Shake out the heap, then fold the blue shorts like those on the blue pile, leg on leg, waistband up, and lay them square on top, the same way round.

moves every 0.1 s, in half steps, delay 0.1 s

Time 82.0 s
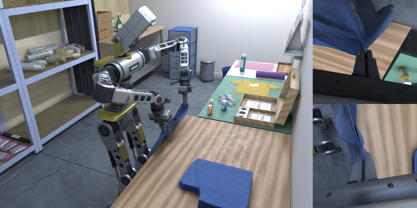C526 R508690561521596517589489455003e443609512 L544691638504598482542515589003e540608714

R547524477499502496500 L547524477
R547518477497502495500 L547518477497500495500
R547514477497502495500 L546514479497500495500
R546512479497502495500 L546512479
R546510479e530500512 L547510477499498496500
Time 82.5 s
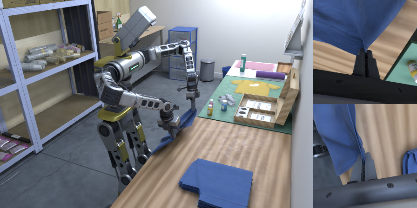C526 R519696556524596515588485454003e451612514 L556696633508598480542515589003e543612707

R547508477499500496500 L545508478497498495500e508502475
R547506477498500493500 L545506478e507500473
R545508478497502495500 L546506479497500495500
R545508478499502497500 L545506478
R545502478499502496500 L545504478497498495500
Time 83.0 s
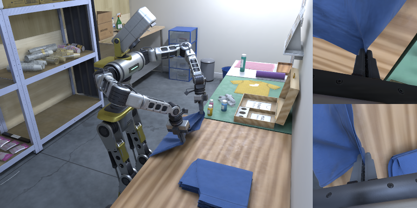C526 R533698549528595514587481454003e458615517 L570698626512597479543515589003e545613700

R540506479 L541506482
R541504482497500495500 L540504481499500497500
R540502481 L541502482499500497500
R537502482499502497500 L537502482499498497500
R537500482499502496500 L536500484499498496500
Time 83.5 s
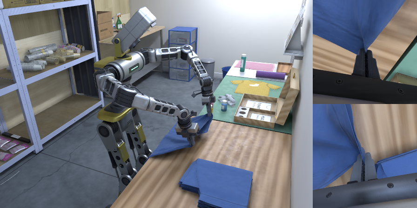C526 R544699544530594512586479454003e464618521 L581699621514596478542515590003e547617694

R533502483 L534502486499500496500e503504478
R530500486499500497500 L530500486e502502480
R518500491 L518500491e502502488
Le501502498
hold
